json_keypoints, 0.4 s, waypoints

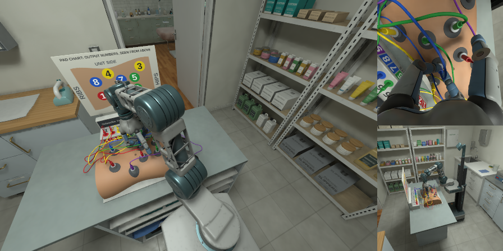R 511 202 1013, -12 -5 -99, -37 93 0, 6, tips 0 -11 156, 98 0 156, 0 13 157, -98 0 156. Base. Camera 15 133 1565, 65 -27 -71, -38 -93 0
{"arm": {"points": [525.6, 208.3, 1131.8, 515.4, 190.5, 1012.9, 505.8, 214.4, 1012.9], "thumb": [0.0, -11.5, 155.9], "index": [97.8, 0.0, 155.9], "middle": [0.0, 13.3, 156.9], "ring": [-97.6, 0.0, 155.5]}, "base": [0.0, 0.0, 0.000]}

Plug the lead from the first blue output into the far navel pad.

{"arm": {"points": [525.5, 208.4, 1132.3, 516.9, 186.9, 1013.4, 504.3, 218.0, 1013.4], "thumb": [0.0, -14.5, 155.9], "index": [97.7, 0.0, 156.0], "middle": [0.0, 17.3, 156.3], "ring": [-99.1, 0.0, 155.5]}}
